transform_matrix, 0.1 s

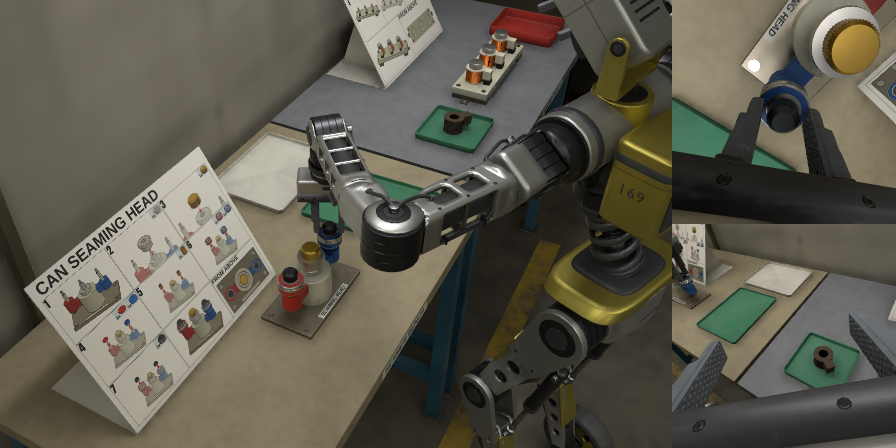R 373 -266 323, 50 80 -34, 86 -50 9, 110. L 331 417 127, 0 0 -100, 65 76 0, 36. Base. Camera -478 1060 1004, 59 -48 -65, -64 -77 -1
right matrix: 0.098 0.861 0.498 0.373 0.341 -0.499 0.796 -0.266 0.935 0.092 -0.343 0.323; gripper: 0.110
left matrix: -0.756 0.654 0.002 0.331 0.654 0.756 -0.002 0.417 -0.003 0.000 -1.000 0.127; gripper: 0.036
base: 0.000 0.000 0.000

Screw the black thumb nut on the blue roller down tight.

right matrix: 0.098 0.862 0.498 0.373 0.341 -0.499 0.796 -0.266 0.935 0.092 -0.343 0.323
left matrix: -0.779 0.627 0.002 0.331 0.627 0.779 -0.002 0.417 -0.003 0.000 -1.000 0.127
